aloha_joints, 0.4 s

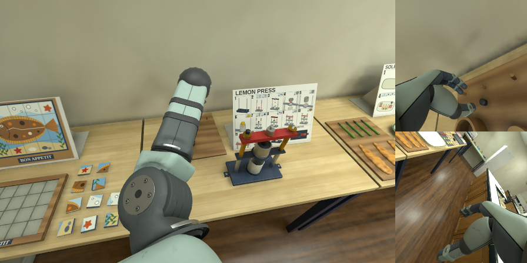R joints 167 22 31 129 52 -9 19, 444 -219 1183, 0 0 -100, 91 -42 0, 81, tips 13 -8 103, 20 86 105, 5 88 106, -9 34 55. L joints 115 49 -31 68 19 -15 44, 299 747 929, -2 0 -100, 26 -96 0, 30, tips 13 -18 105, 20 -61 105, 5 -61 106, -9 -34 55. Torso joints 819. Base. Head 65 46. Camera 87 77 1552, 29 62 -73, 91 -42 0
[2.014, 0.850, -0.542, 1.185, 0.331, -0.256, 0.762, 0.37, 0.013, -0.018, 0.105, 0.020, -0.061, 0.105, 0.005, -0.061, 0.106, -0.009, -0.034, 0.055, 2.917, 0.375, 0.537, 2.260, 0.901, -0.165, 0.333, 1.00, 0.013, -0.008, 0.103, 0.020, 0.086, 0.105, 0.005, 0.088, 0.106, -0.009, 0.034, 0.055, 0.819, 0.000, 0.000, 0.000, 1.137, 0.809]

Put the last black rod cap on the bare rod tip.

[1.973, 0.861, -0.514, 1.167, 0.325, -0.243, 0.773, 0.37, 0.013, -0.018, 0.105, 0.020, -0.061, 0.106, 0.005, -0.060, 0.105, -0.009, -0.034, 0.055, 2.917, 0.374, 0.538, 2.260, 0.902, -0.166, 0.335, 1.00, 0.013, -0.008, 0.103, 0.020, 0.088, 0.106, 0.005, 0.088, 0.105, -0.009, 0.033, 0.055, 0.819, 0.000, 0.000, 0.000, 1.137, 0.809]
